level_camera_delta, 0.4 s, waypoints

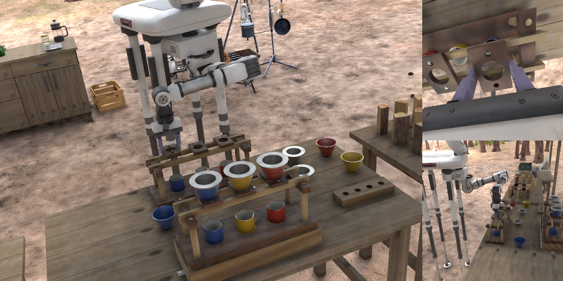R -258 803 1573, -1 100 0, -94 -1 -35, 57. Base. Camera 1010, -5 45 89, 99 12 0

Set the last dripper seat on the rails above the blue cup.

R501510501500500500491 B500500500
